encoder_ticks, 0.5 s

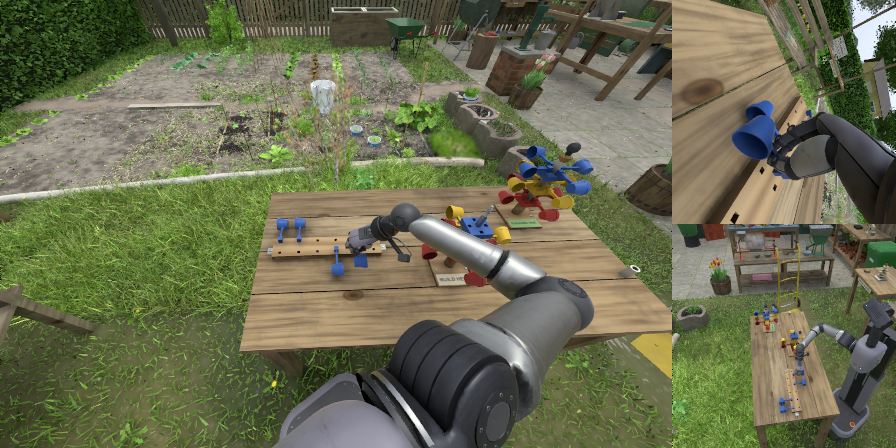R joints 139 111 32 118 -88 -54 -55, 394 -302 77, 20 -12 -97, 50 86 0, 1, tips 13 31 104, 20 44 105, 6 46 105, -8 34 49. Torso joints 757. Base. Head -33 50. Camera 114 -44 646, 54 -35 -77, -54 -84 0
3630,3307,2414,3396,1041,1433,1425,1,13,31,104,20,44,105,6,46,105,-8,34,49,757,0,0,2048,1673,2616

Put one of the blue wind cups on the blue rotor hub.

3622,3321,2459,3410,1048,1395,1431,0,15,44,100,19,38,103,5,40,101,-8,36,47,757,0,0,2048,1674,2616
